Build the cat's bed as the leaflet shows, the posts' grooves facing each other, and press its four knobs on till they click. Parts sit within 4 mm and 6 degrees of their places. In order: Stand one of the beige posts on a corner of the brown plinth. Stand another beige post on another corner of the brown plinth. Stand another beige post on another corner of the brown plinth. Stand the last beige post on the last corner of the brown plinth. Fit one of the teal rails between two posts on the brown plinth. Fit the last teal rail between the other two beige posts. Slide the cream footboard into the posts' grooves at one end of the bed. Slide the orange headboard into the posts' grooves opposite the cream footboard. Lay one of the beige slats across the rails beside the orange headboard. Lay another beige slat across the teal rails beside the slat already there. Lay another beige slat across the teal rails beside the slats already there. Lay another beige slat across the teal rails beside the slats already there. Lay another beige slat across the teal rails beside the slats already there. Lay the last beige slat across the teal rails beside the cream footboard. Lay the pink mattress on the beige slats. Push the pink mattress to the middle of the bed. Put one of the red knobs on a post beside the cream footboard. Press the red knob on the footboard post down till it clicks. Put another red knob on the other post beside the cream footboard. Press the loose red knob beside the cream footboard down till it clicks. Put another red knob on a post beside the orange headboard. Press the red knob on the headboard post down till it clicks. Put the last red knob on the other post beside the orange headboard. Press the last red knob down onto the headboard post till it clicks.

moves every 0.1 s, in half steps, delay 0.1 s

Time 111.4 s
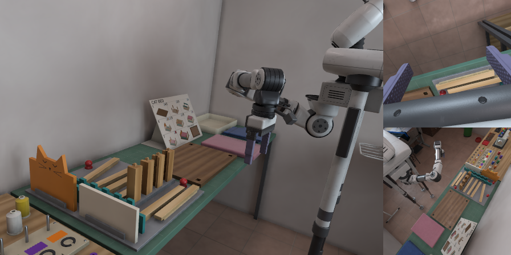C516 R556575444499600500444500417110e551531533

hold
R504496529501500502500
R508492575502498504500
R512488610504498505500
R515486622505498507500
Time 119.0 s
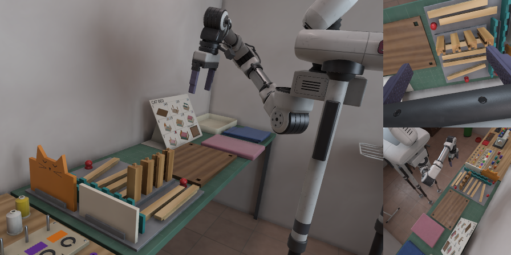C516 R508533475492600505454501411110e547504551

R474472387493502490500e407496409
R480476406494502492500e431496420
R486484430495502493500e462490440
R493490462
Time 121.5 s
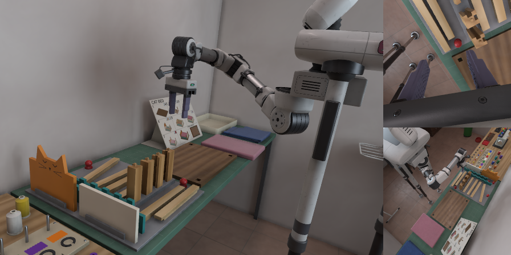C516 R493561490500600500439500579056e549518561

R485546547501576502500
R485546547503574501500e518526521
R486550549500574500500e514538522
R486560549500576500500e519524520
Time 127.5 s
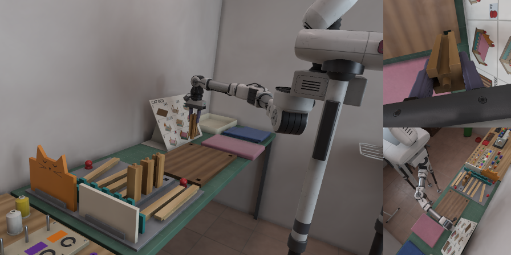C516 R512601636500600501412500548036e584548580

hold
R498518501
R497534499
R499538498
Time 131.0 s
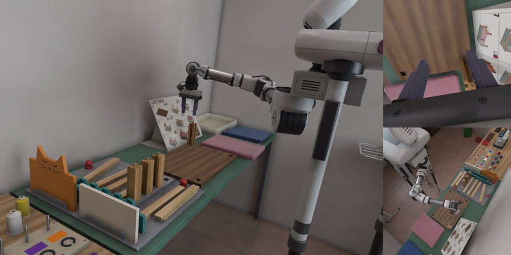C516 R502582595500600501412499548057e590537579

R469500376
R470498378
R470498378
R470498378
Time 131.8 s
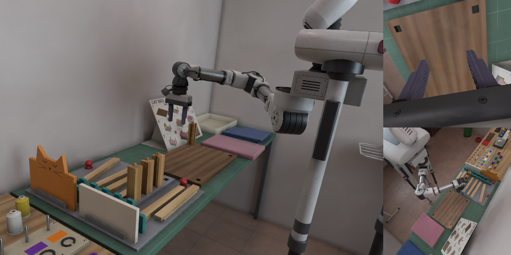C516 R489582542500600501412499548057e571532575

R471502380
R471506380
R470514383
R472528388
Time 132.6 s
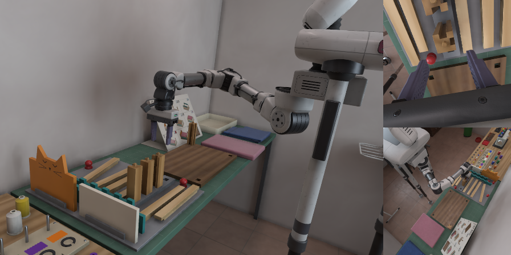C516 R478592497500600501412499548057e541533562

hold
hold
hold
hold
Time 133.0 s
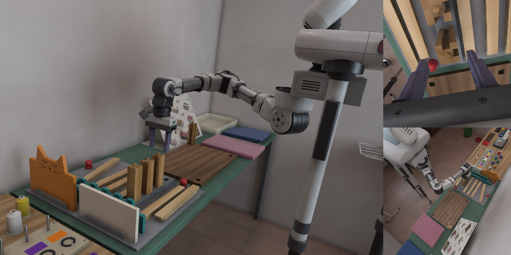C516 R478595496499600501412499548057e541534562

R499526503
R499550503
R501562502
R500560500
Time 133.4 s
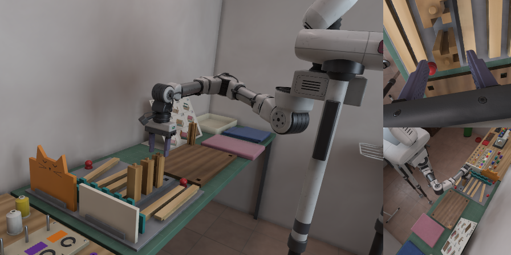C516 R478604497500600501412499548057e540538562

R500550500
R502538499
R500522500
R500508500
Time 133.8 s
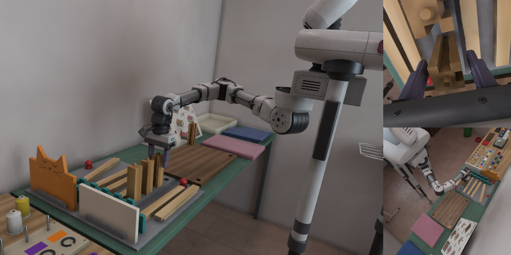C516 R478612497500600501412499548057e539542562

hold
R500500500500500500460
R500500500500500500460
R500500500500500500460
hold
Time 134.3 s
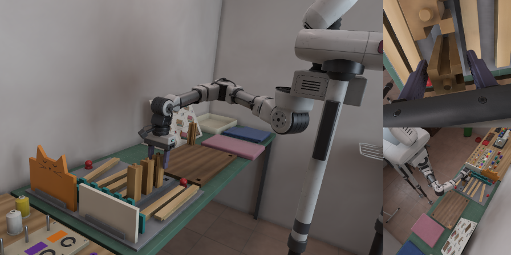C516 R478613497499600501412499548042e539542562

R500498500500500500460
R500498500500500500490
R500500500500500500490
R500500500500500500490
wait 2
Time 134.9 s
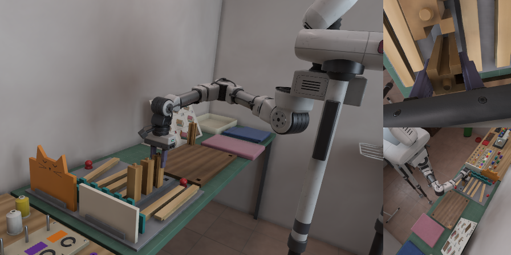C516 R478612497500600501412499548036e539542562

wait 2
R500474500
R501448502
R509426511e518470507
R520416526
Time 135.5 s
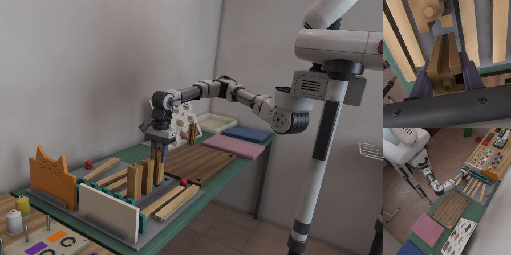C516 R479603498499600501412499548036e541538563

R542422552
R560438575
R572460589
R577478595
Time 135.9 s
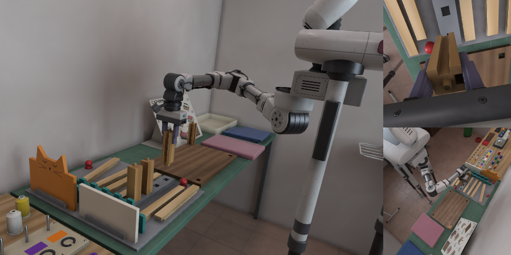C516 R491589512499600501412499548036e560532572

R579490599
R581496598
R581500598
R581500598
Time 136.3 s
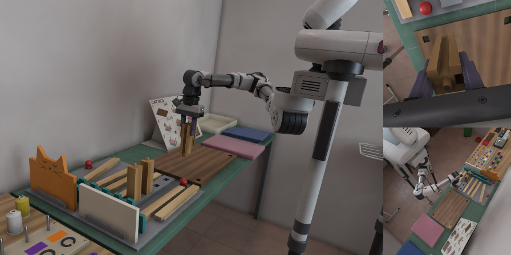C516 R508588534500600501412499548036e587534579

R578500597
R580500596
R581500598e611526485
R579500599
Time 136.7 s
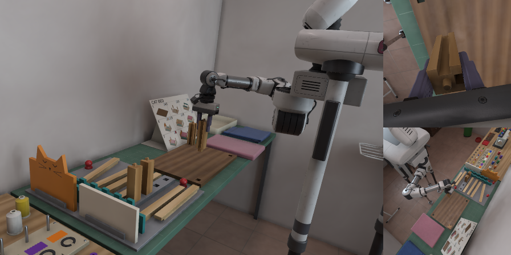C516 R526588555500600500412500548036e613539577

R579500599
R580502596
R580502596
R579502599
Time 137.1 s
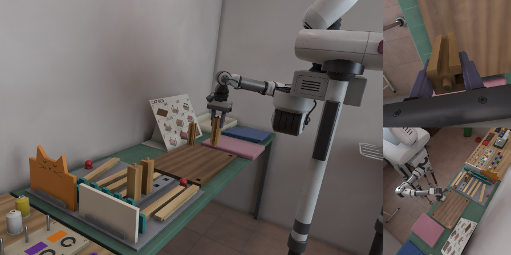C516 R543588577500600500412500548036e633543571

R579506599
R577516595
R573530591
R565544581
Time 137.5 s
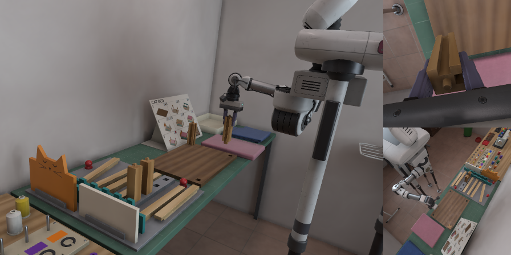C516 R560592598500600500412500548036e644547565

R545554555
R523554529
R507534510
hold
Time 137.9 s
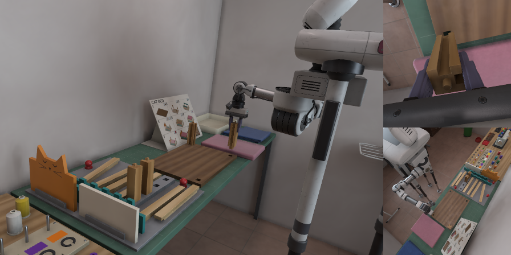C516 R567602606501600500412500548036e646552563

hold
R500500500
R500502500
R500518500
R497532499
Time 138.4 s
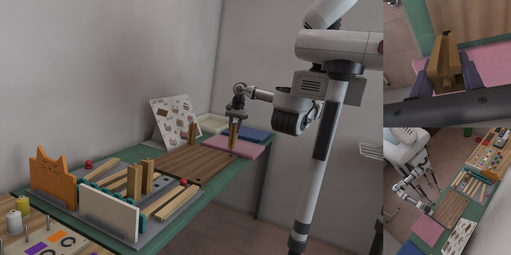C516 R567603606501600501412500548036e646553563

R497536499
R500532500
R502528499
R500522500
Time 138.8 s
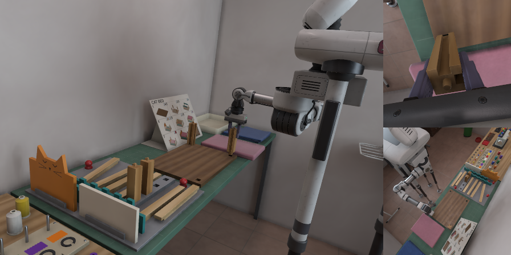C516 R567610606501600500412501548036e647556563

R500520500
R500518500
R500512500
hold
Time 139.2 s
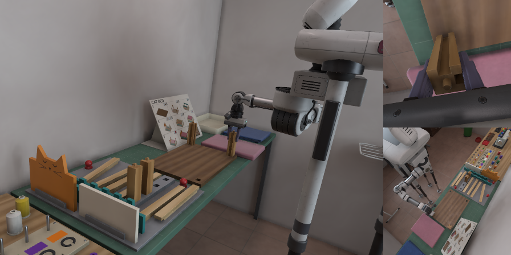C516 R567615606501600500412500548036e647558563

hold
R500500500500500500518
hold
hold
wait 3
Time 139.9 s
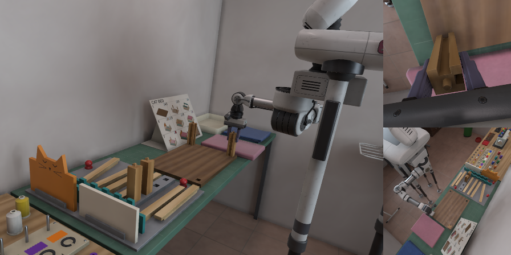C516 R567615606501600500412501548052e646558563

hold
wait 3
R501476502
R501448502
R500422500e499468503
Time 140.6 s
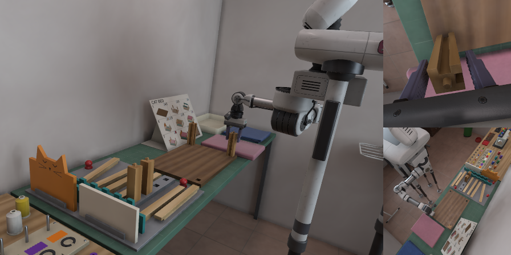C516 R567611606501600500412500548054e647555563

R498408494500500500503
R481404476
R463412453
R444434430e477430508
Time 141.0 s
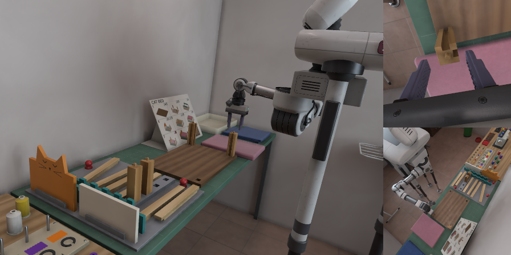C516 R564592602501600501412500548054e644546564

R434456415e472434510
R425474406e459456517
R424486402
R424494402
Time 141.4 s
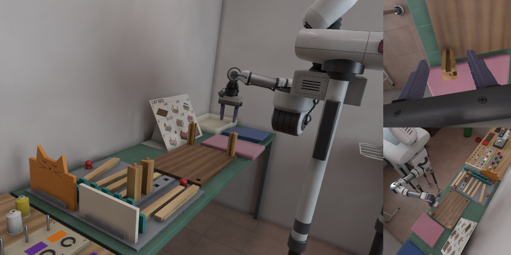C516 R549583583501600501412500548057e636534568

R424496402
R422498403
R422498403
R423500400
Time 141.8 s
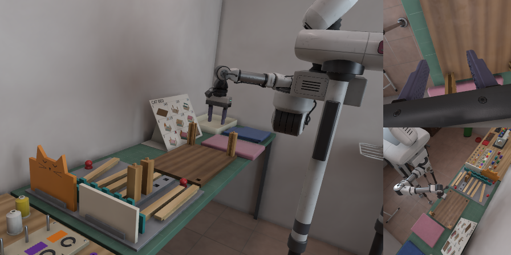C516 R533582562501600501412500548057e619529574

R424500402e397496524
R424498402e389500519
R422498403e386486507
R422500403
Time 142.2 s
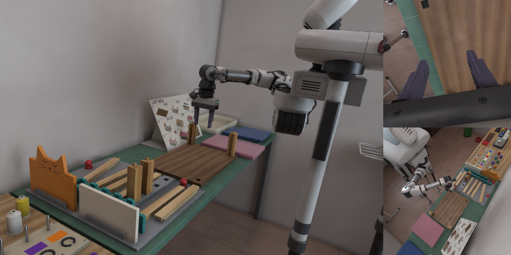C516 R516582540501600501412500548057e595527577

R424500402
R424498402
R424498402
R424500402
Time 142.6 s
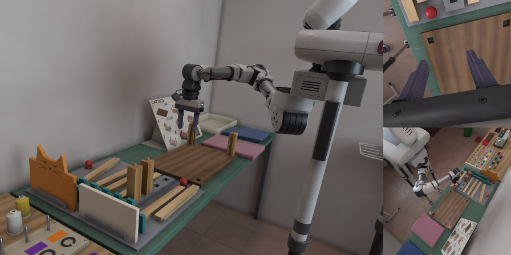C516 R499582519500600501412500548057e568522572

R424502404e384498452
R423506405e387514448
R424514404e393518441
R429530409
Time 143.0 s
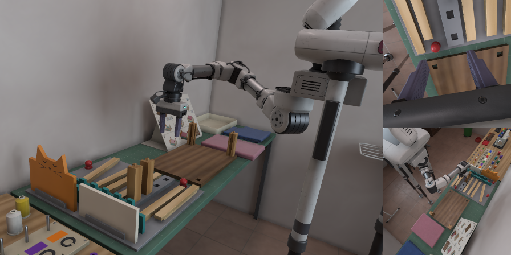C516 R482582497500600501412500548057e543524560

R436544421
R457554444
R478554473
R492534491
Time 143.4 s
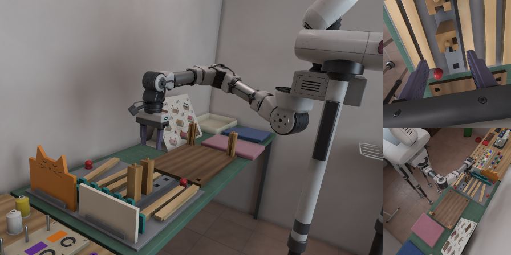C516 R471592482500600501412500548057e529529550

hold
hold
hold
hold
hold
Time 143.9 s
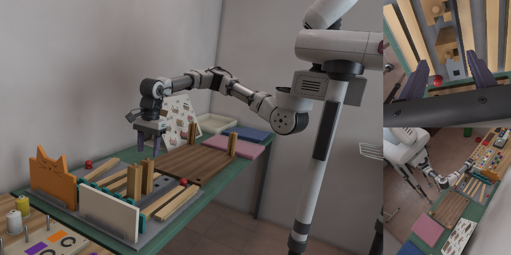C516 R470595482499600501412499548057e529530550

R499526503
R499552503
R500562500
R500560500
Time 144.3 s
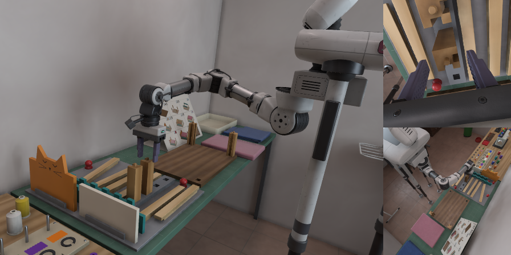C516 R470604482500600501412499548057e528534550

R500550500
R500540500
R500522500
R500506500
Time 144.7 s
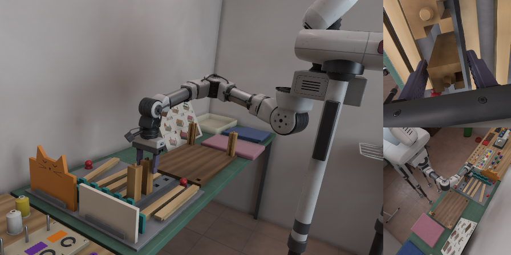C516 R470612482500600501412499548057e527538550

hold
R500500500500502500460
R500500500500502500460
R500500500500500500460
R500500500500500500460
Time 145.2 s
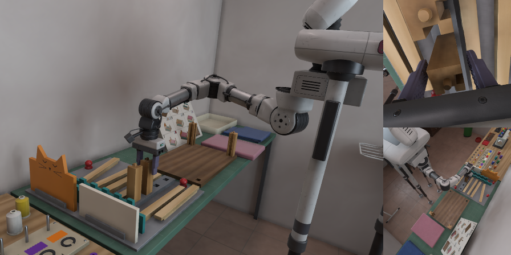C516 R470612482499600501413499548043e527538550

R500500500500500500464
hold
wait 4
R500474500
R500446504
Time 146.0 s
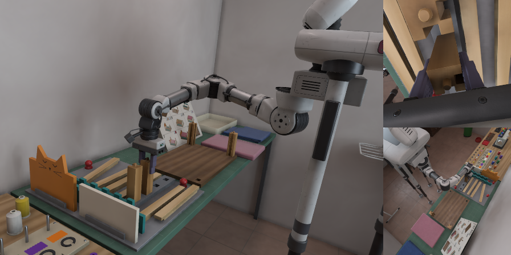C516 R470612482500600501412499548036e527537550

R499422518500510500500
R498412536500524500500
R497422569500544500500
R495440600500562500500
